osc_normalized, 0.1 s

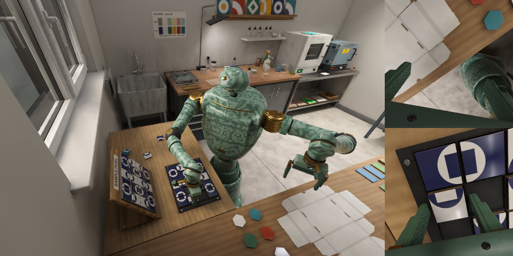R 543 3 24, 0 0 -100, -64 -77 0, 61. L 346 425 229, 0 0 -100, 0 -100 0, 110. Base. Camera 993 249 847, -70 -40 -59, -51 86 2

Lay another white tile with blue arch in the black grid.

[-0.002, -0.003, 0.009, 0.000, 0.000, 0.000, -0.10, 0.000, 0.000, 0.000, 0.000, 0.000, 0.000, -1.00, 0.000, 0.000, 0.000]
